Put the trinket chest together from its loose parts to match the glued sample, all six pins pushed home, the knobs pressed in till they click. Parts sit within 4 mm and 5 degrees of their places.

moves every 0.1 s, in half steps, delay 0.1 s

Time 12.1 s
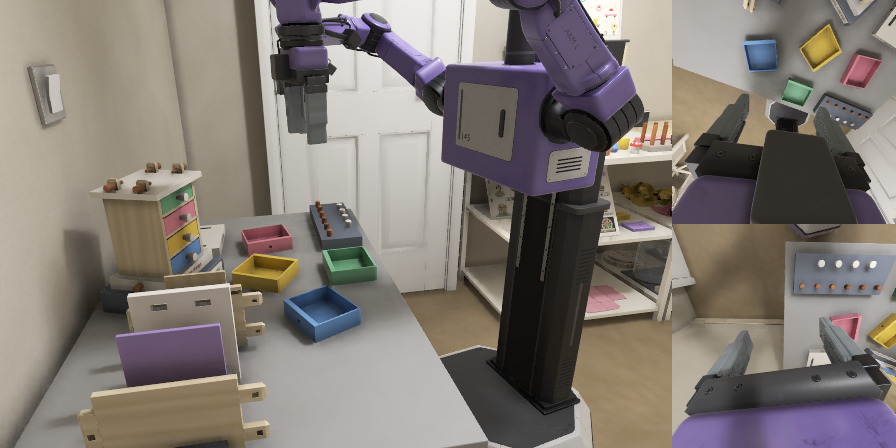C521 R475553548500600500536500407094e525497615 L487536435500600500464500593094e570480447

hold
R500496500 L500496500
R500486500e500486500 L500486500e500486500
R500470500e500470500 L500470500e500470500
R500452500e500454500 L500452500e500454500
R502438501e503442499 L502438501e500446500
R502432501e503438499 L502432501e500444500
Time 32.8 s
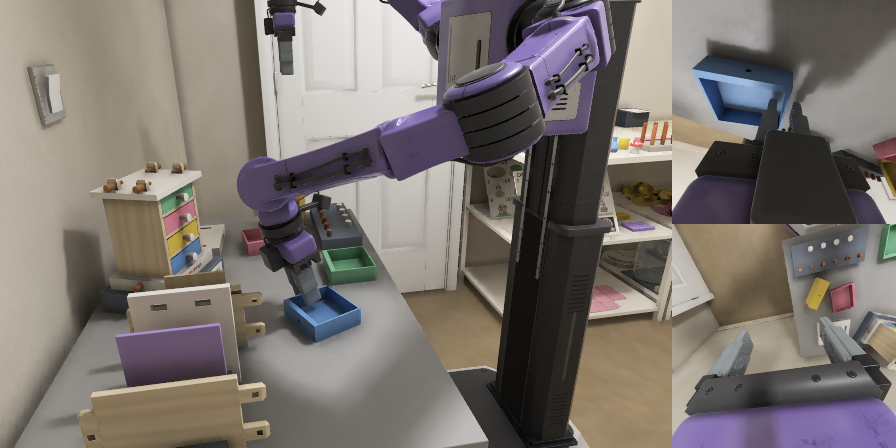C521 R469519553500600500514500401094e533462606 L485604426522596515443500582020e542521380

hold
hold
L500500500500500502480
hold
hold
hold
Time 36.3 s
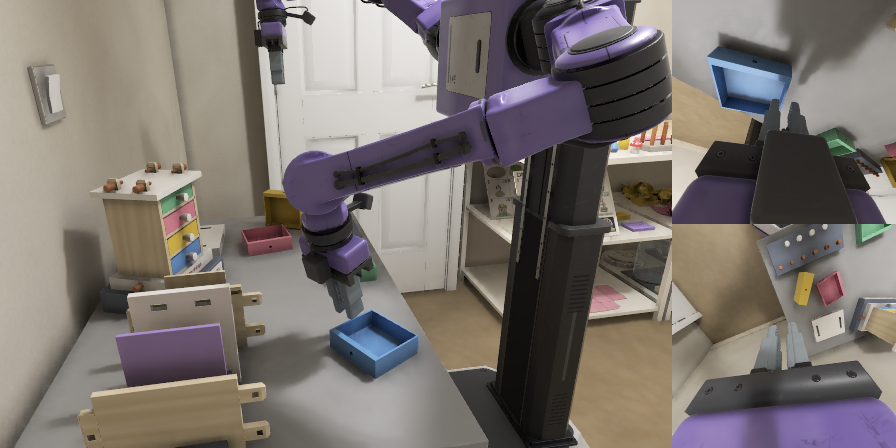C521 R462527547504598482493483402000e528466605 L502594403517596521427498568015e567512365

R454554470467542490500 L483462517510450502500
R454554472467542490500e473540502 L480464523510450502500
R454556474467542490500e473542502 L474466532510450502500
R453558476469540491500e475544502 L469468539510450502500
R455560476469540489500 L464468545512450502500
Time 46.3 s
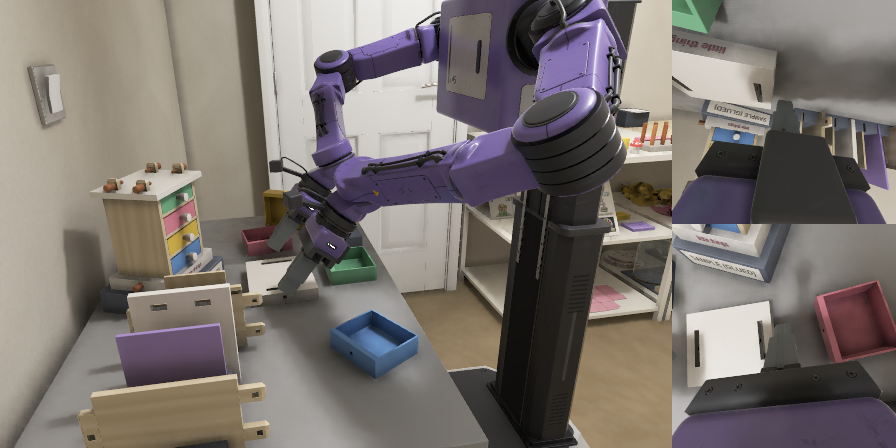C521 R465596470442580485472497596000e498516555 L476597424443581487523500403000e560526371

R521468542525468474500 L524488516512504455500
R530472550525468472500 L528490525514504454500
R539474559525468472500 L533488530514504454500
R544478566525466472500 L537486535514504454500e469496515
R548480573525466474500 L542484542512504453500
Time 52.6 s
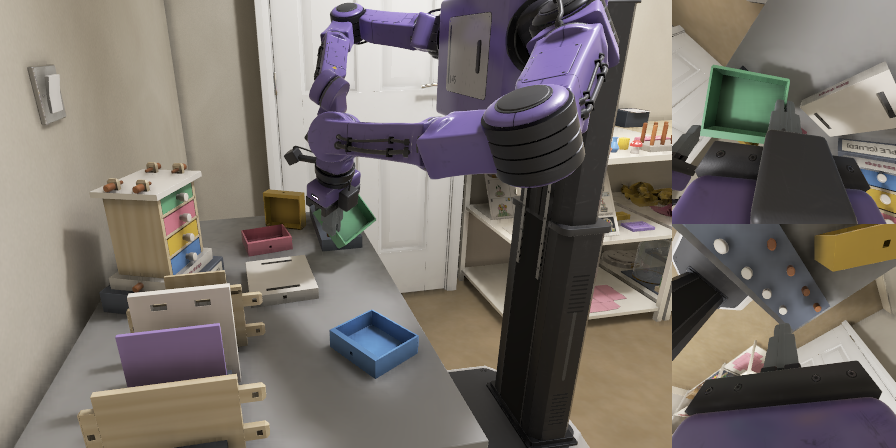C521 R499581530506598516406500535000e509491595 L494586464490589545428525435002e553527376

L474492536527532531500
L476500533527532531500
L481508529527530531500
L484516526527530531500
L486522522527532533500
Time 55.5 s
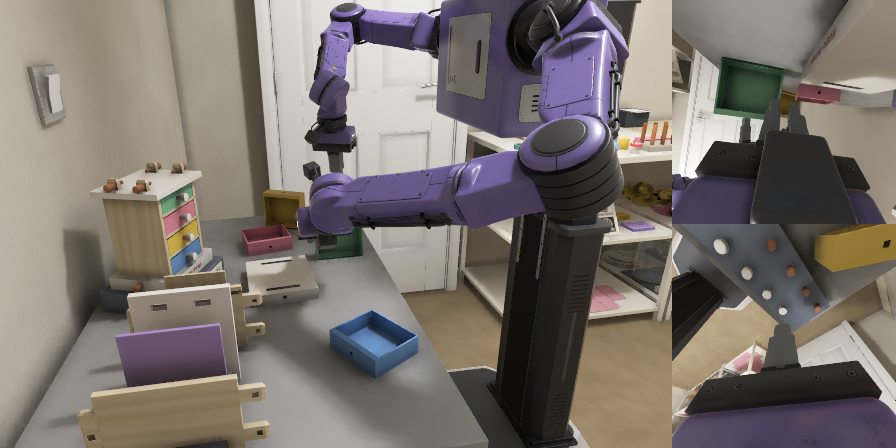C521 R499581530506598516406500535000e509491595 L487589462476558578404497473017e567532371

L478438415492452511500
L474434414492452511500
L472434414492452509500
L468434415492450509500
L466438415493450507500
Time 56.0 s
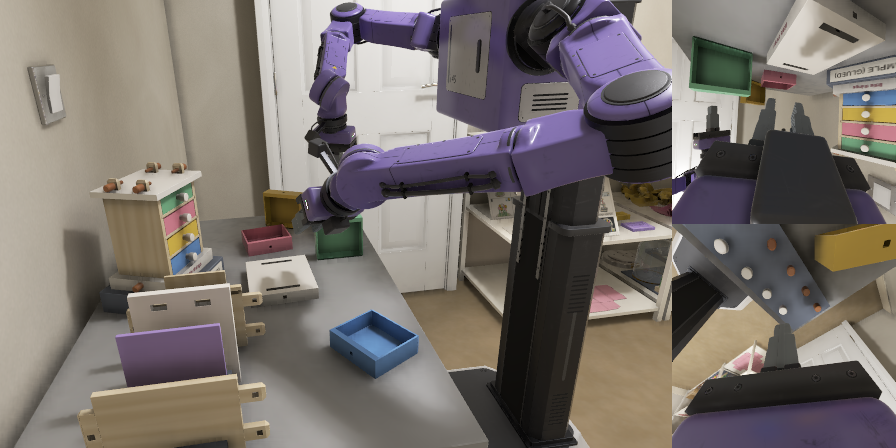C521 R499581530506598516406500535000e508491595 L482576444448559562418488444025e578519365

L465444417493450507500
L469456420493450505500
L476472423497448506500
L488490427501448506500
L501508433507448509500
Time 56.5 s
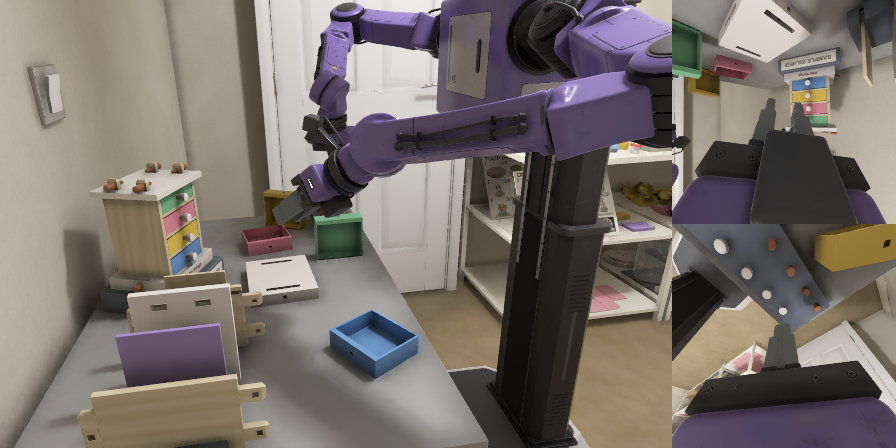C521 R499581530506598516406500535000e508491595 L476567428429559537443482420025e584513363

L510522439508450513500
L520532443511452516500
L523538445515454519500
L525540447516456523500
L523542449516458525500
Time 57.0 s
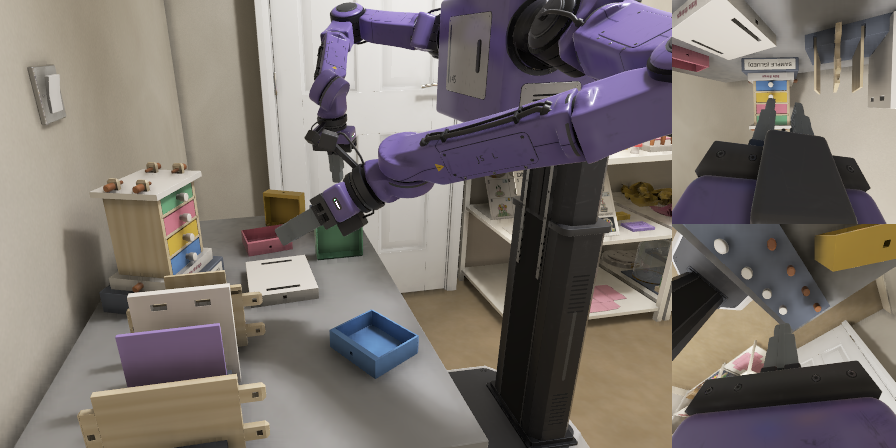C521 R499581530506598516406500535000e508491595 L479572416415551514475484405025e588512362

L519542450516458527500
L513540449517460529500
L502538450517462533500
L492536452515466533500
L474530459511472530500
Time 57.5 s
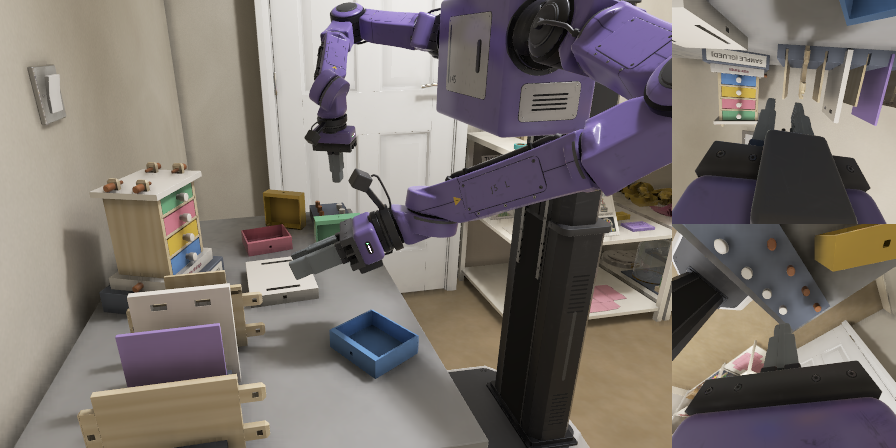C521 R499581530506598516406500535000e508491595 L482581405406533494505494400025e589520364

L461522467508480524500
L463516480
L473508489
L487502496
hold
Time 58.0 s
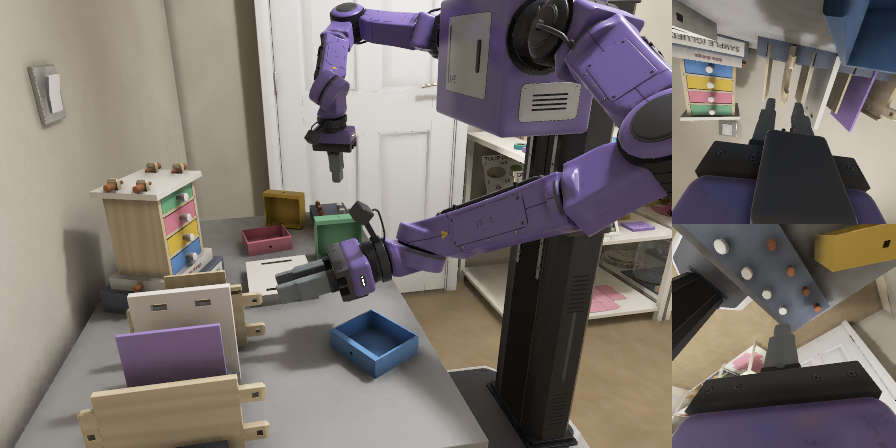C521 R499581530506598516406500535000e508491595 L476585400404521484516500401025e586528367

hold
L500500500
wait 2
L482504497
L465508492
L449510489
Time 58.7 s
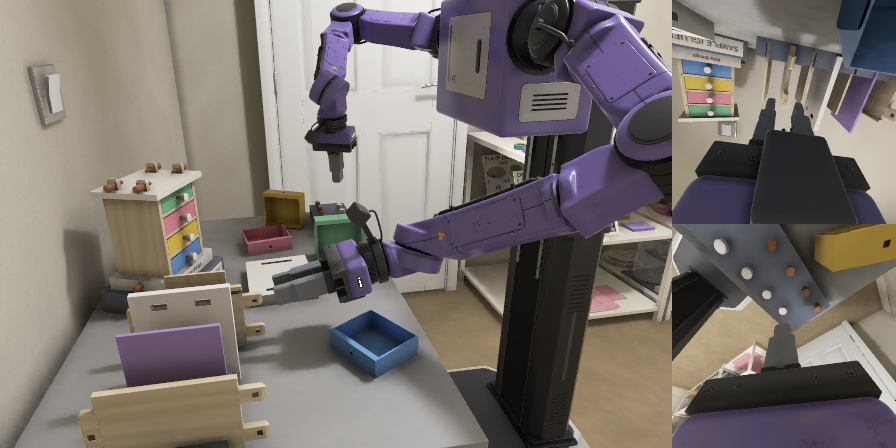C521 R499581530506598516406500535000e508491595 L474585400403521484516500401025e585529367

L447512489e479534517
L459508493
L474506496
hold
hold
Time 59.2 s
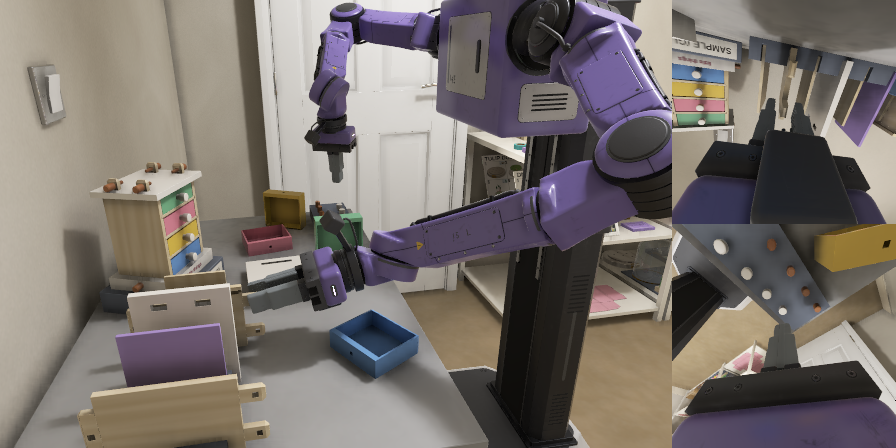C521 R499581530506598516406500535000e508491595 L466587398404521484516500401025e582534370

hold
L500500500500500500475
hold
hold
hold
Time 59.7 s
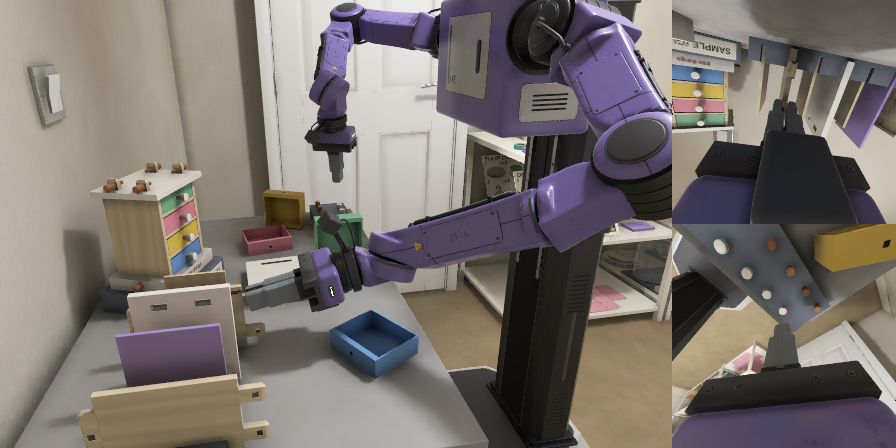C521 R499581530506598516406500535000e508491595 L465587398404521484516500401008e582534370

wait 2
L500476500
L500450500
L496418499501498494500
L496398501504498487500
L493382503506496475500
L497370506508496465500
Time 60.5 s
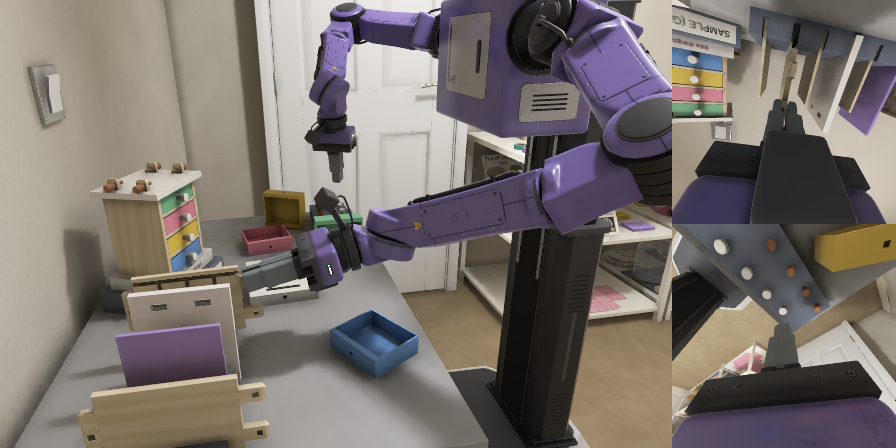C521 R499581530506598516406500535000e508491595 L465575398405526483517500402008e582524366

L500366512509496457500
L505366521510496453500
L509376532510496451500
L511386542509496449500
L513400555509498449500e425488510
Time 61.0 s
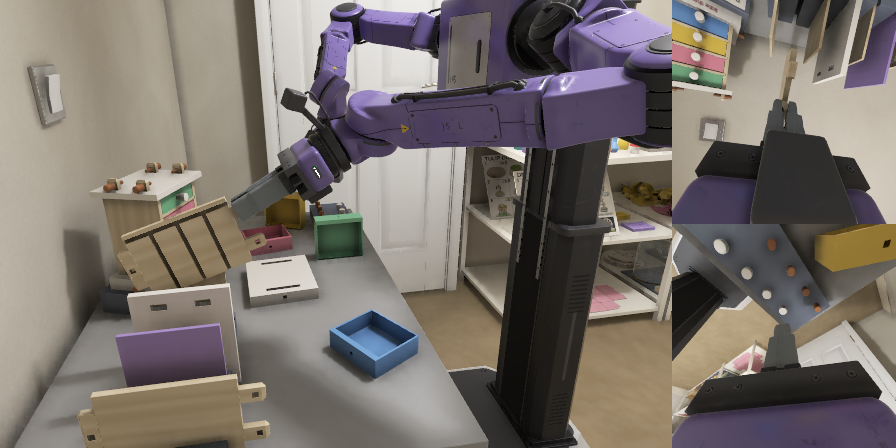C521 R499581530506598516406500535000e508491595 L465549400418554482522501402008e578513363

L511412567511498449500e404492518
R500500500 L507428578511500449500
L503444588511498449500
L498462597511500449500
L493478604511498449500
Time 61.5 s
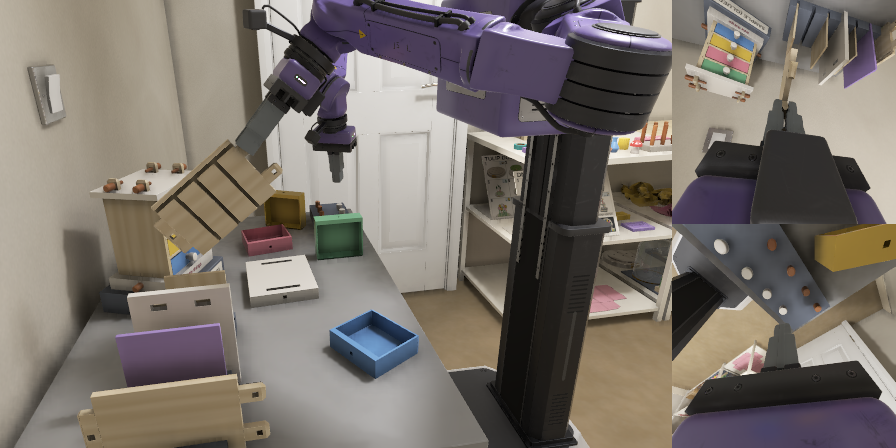C521 R499581529506598516406500535000e508490595 L467533414442580486523499403008e556510369

L488496607510500451500
L486510609510500451500
L486524607512500451500
L484536605512500451500
L483552601512500451500
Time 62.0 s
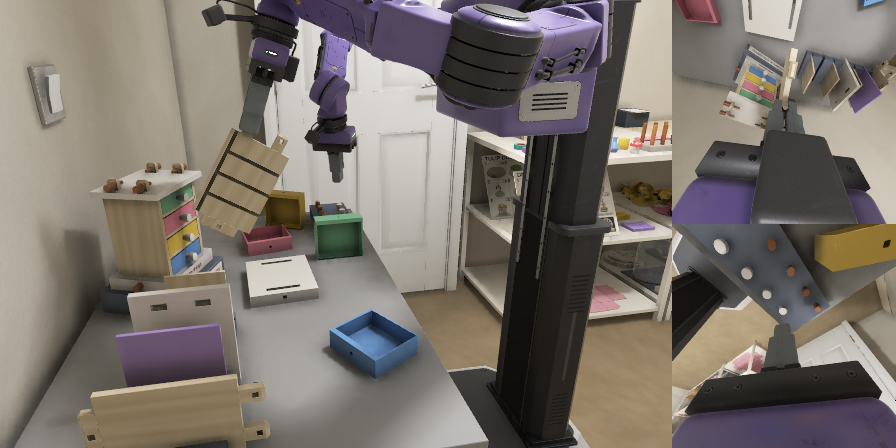C521 R499581530506598516406500535000e508490595 L464534436474596493523499403008e534505385

L484564595512500451500
L485576587512500453500
L487584577514500454500
L492590561513498460500e459540584
L496588546510498467500
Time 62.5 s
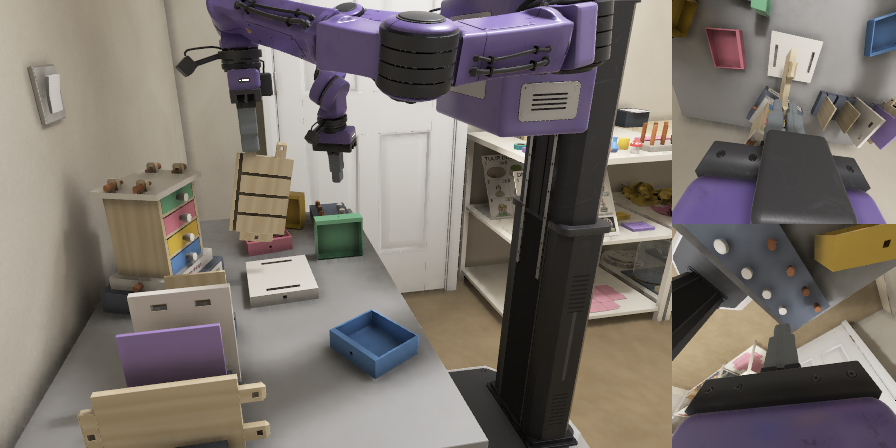C521 R499581530506598516406500535000e508490595 L461547454508600501522499402008e521508404

L499566528
L500540512504500490500
hold
hold
hold
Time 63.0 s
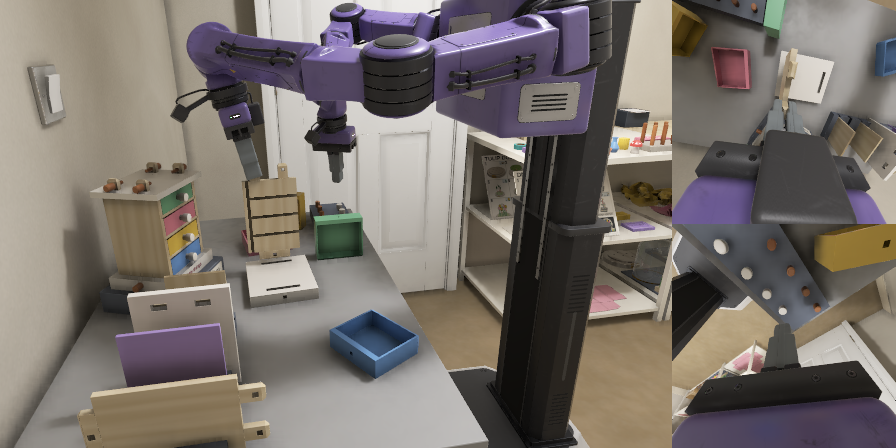C521 R499581530506598516406500535000e509491595 L461558458520598505523501403008e519513409

hold
hold
L502504500
L504510499
L504516499
L502518498
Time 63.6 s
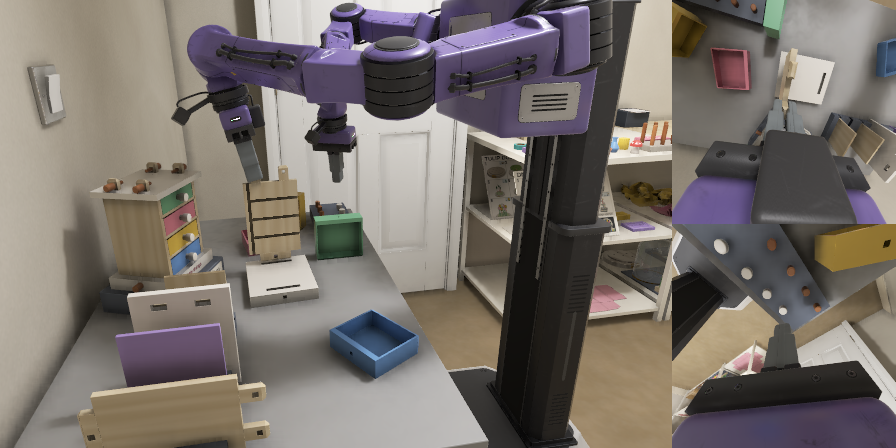C521 R499581530506598516406500535000e509491595 L461560458520598505523501403008e520513409

L500522500
L500524500
L502524500
L500518500
hold
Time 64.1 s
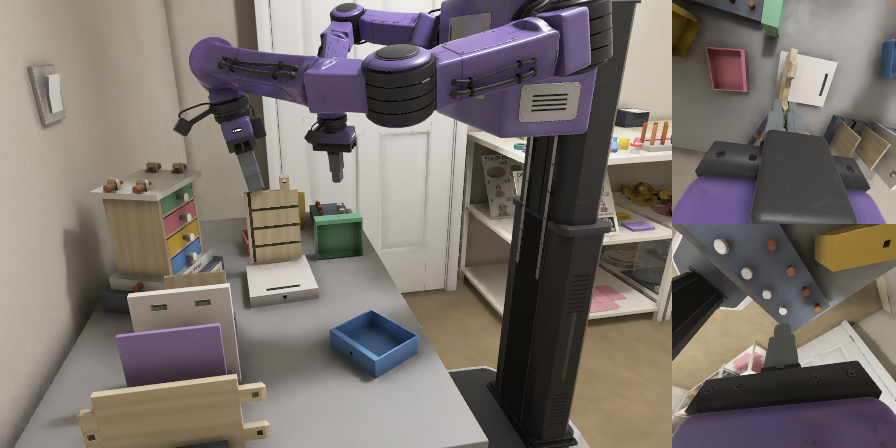C521 R499581530506598516406500535000e509491595 L461564458520598505523501403008e520516409

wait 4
L502500500500500500510
L502500500500500500509
hold
hold
hold
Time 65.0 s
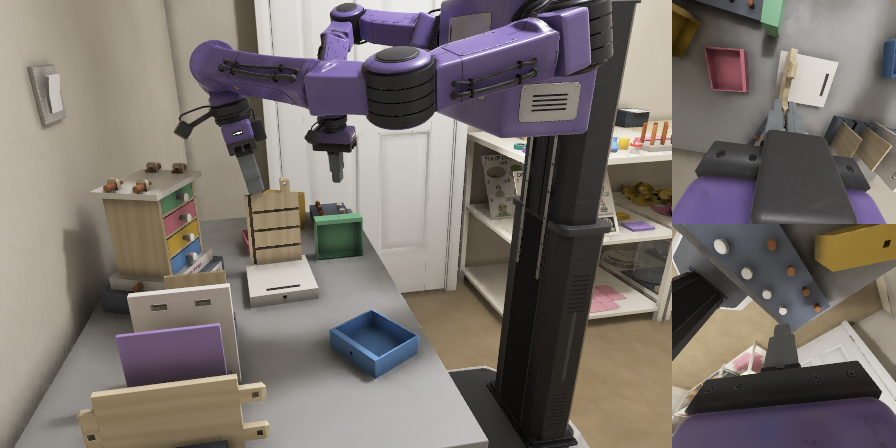C521 R499581530506598516406500535000e509491595 L461565458520598505523501403008e520516409

L500500500
hold
hold
hold
hold
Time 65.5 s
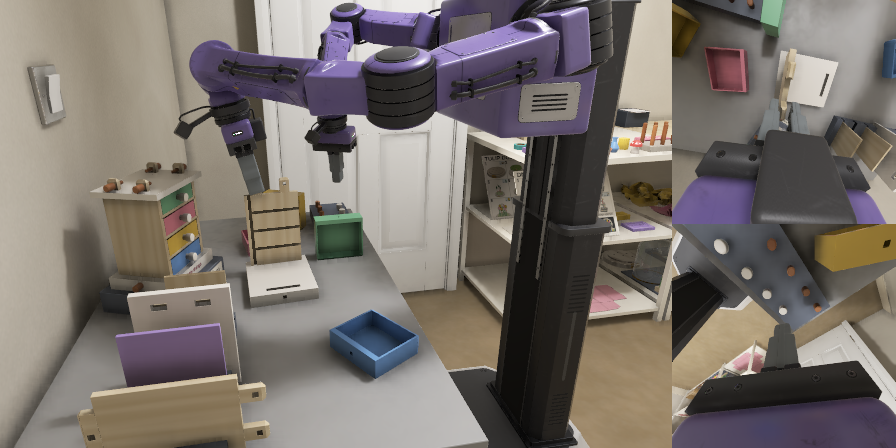C521 R499581530506598516406500535000e509491595 L461565458520598505523501403017e520516409

hold
hold
hold
hold
hold
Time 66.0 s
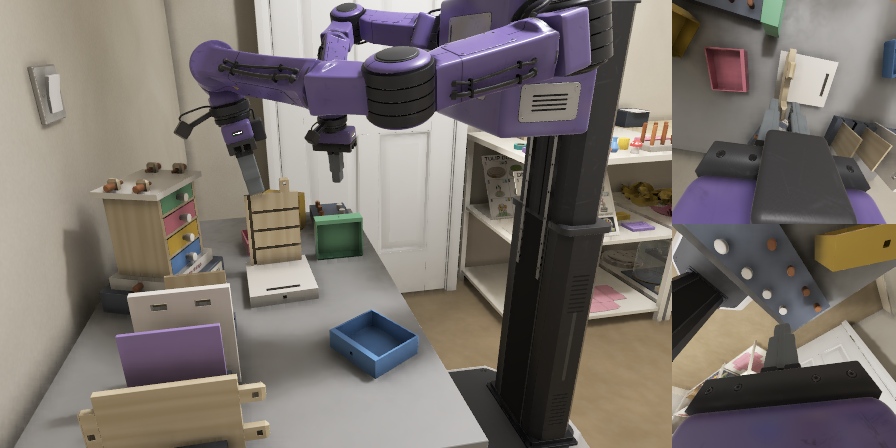C521 R499581530506598516406500535000e509491595 L461565458520598505523501403017e520516409

hold
hold
hold
hold
L496476499
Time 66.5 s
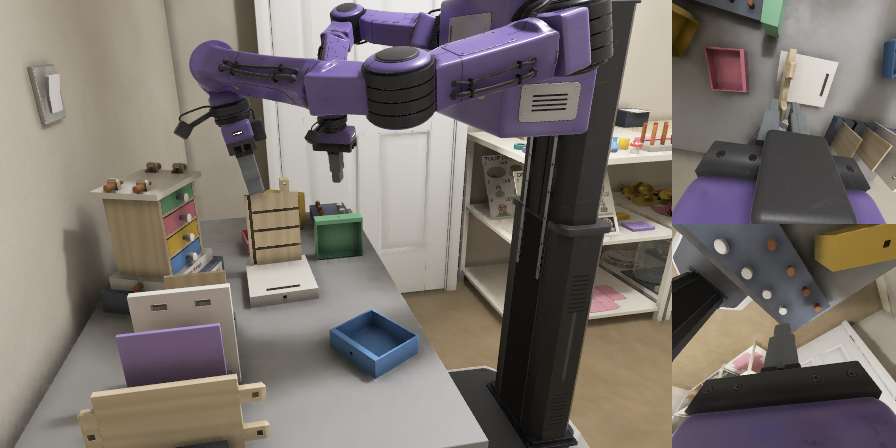C521 R499581530506598516406500535000e509491595 L461565458520598505523501403017e520516409

L490452496500500502500
L486434486496500511500
L486438475490500523500
L493458458486500534500
L501482445485500542508
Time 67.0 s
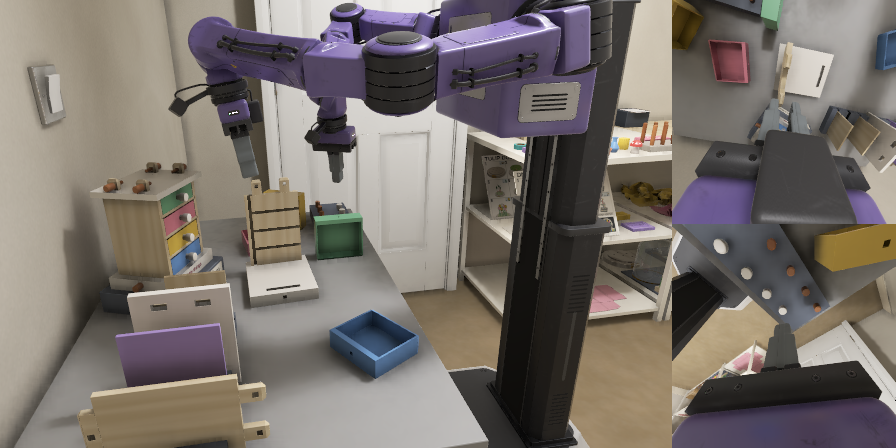C521 R499581530506598516406500535000e509491595 L459555455510599501523499403017e521511405

L509506433484502546500
L517524424484502548500
L526540415484500548500
L534550408486500548500e598550403
L541556401486500548500e616550402
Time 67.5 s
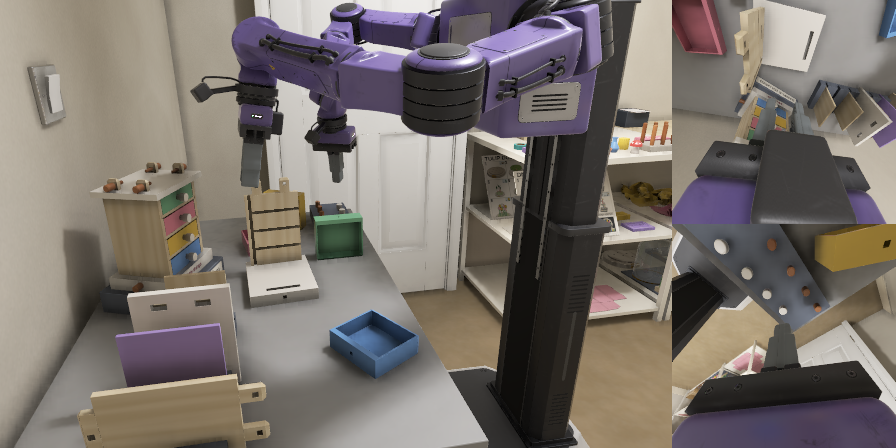C521 R499581530506598516406500535000e509491595 L462559440477597490523496403025e534517387

L546560396487500551500
L551560391487500551500
L555560388488500549500
L558554384488500549500
L560552382488502547500
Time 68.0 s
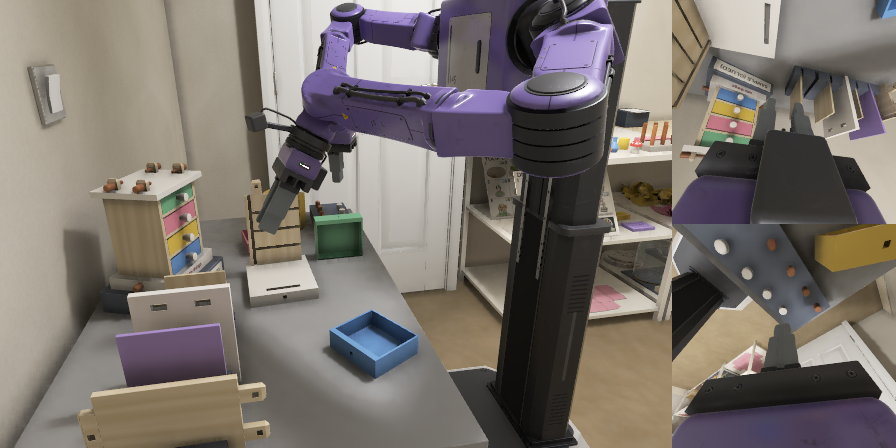C521 R499581529506598516406500535000e509491595 L472571417446582482525496403025e562522369

L560546382490502547500
L561542380490504547500
L559536378492504549500
L557532376492504549500
L554526373492504547500
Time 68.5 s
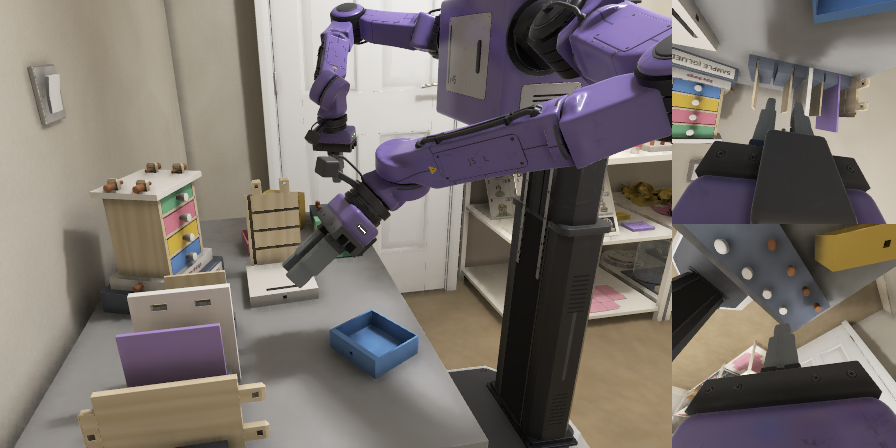C521 R499581530506598516406500535000e509491595 L484580392421558478525497403025e588509362

L550522371492506547500
L541518367492508547500
L531516365492508549500
L510514366492510549500
L491514375492512547500
